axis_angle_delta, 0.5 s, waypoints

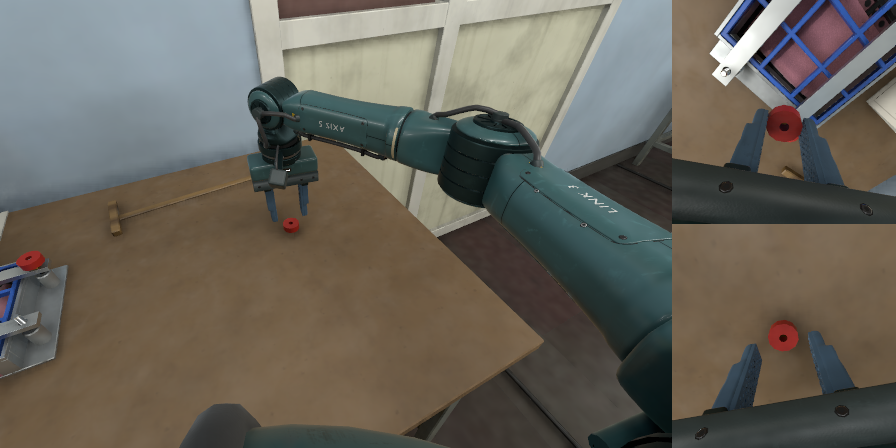R 587 -78 50, 0 0 -100, -1 100 0, 46. L 530 354 138, 0 0 -100, 76 65 0, 31. Base. Head -17 43. Camera 108 -24 457, 70 -22 -68, -29 -96 0

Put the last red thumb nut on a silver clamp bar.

right position: 0.1 -0.2 -3.0; rotation: 0.00 0.01 -1.00 4.1
left gripper: 1.8
base: 0.0 0.0 0.0
